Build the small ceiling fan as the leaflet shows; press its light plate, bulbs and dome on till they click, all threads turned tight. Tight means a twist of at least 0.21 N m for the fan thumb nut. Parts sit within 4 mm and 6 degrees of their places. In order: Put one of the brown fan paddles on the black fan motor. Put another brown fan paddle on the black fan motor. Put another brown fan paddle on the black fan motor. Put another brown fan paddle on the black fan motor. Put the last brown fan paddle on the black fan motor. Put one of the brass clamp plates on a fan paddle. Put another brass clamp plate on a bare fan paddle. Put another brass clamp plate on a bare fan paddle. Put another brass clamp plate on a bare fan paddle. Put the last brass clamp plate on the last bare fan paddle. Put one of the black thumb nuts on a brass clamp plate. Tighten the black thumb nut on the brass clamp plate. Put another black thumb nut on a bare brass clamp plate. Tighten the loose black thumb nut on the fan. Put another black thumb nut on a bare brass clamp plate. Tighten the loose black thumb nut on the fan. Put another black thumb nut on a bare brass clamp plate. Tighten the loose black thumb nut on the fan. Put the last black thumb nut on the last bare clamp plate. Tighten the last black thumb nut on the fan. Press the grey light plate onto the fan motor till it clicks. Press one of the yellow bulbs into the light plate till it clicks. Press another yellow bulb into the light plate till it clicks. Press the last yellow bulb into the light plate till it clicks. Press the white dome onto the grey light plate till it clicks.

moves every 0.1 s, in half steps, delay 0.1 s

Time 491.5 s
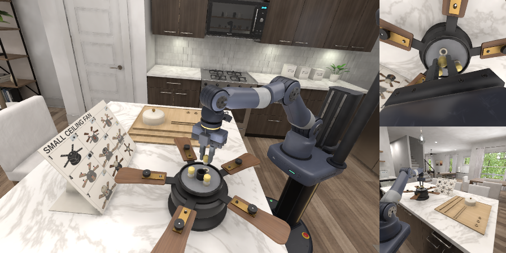C528 R521607386500600499584499446021e595549430

R505522503
R504522502
R502520501
R502514501
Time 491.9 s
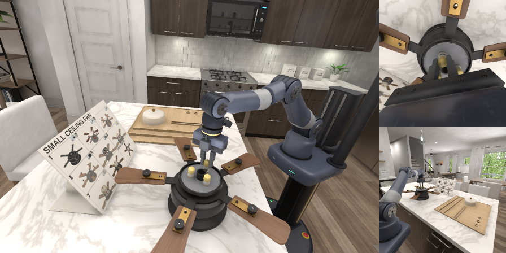C528 R522612386500600499584500446021e595548430

R501510503
R501506503
R501504503
hold
